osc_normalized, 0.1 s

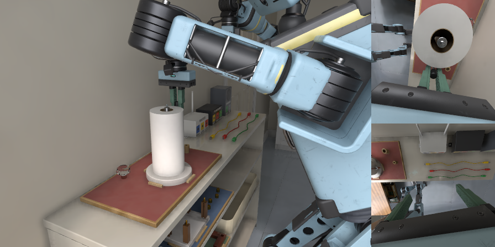R 324 -380 365, 0 0 -100, 0 -100 0, 110. L 435 -15 226, 0 0 -100, 98 -20 0, 14. Base. Camera 168 808 446, 27 -91 -30, -96 -28 -1

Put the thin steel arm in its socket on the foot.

[0.000, 0.000, 0.000, 0.000, 0.000, 0.000, -1.00, 0.003, -0.001, -0.015, 0.000, 0.000, 0.000, 1.00, 0.000, 0.000, 0.000]
